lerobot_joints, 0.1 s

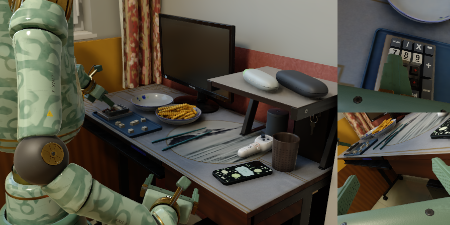R joints -12 37 -13 73 -57 75 -136, 315 -269 48, 50 86 -9, 82 -51 -27, 110. L joints 50 76 -113 112 -10 -61 -36, 335 436 48, 68 20 -71, 26 -96 -1, 0. Torso joints 387. Base. Camera -31 -1086 579, 36 87 -35, 92 -38 -1
{"right_j1.pos": -12.5, "right_j2.pos": 37.0, "right_j3.pos": -12.7, "right_j4.pos": 72.7, "right_j5.pos": -56.9, "right_j6.pos": 75.2, "right_j7.pos": -135.9, "right_grip.pos": 100, "left_j1.pos": 49.5, "left_j2.pos": 75.6, "left_j3.pos": -113.5, "left_j4.pos": 111.6, "left_j5.pos": -9.6, "left_j6.pos": -60.7, "left_j7.pos": -36.2, "left_grip.pos": 0, "t1.pos": 387.2, "forward.pos": 0.0, "left.pos": 0.0, "turn_left.pos": 0.0}

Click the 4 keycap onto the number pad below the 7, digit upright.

{"right_j1.pos": -12.8, "right_j2.pos": 37.2, "right_j3.pos": -12.4, "right_j4.pos": 73.3, "right_j5.pos": -56.8, "right_j6.pos": 75.0, "right_j7.pos": -135.7, "right_grip.pos": 100, "left_j1.pos": 50.4, "left_j2.pos": 76.3, "left_j3.pos": -112.2, "left_j4.pos": 114.5, "left_j5.pos": -2.7, "left_j6.pos": -63.6, "left_j7.pos": -37.4, "left_grip.pos": 24, "t1.pos": 386.0, "forward.pos": 0.1, "left.pos": -0.1, "turn_left.pos": -0.1}
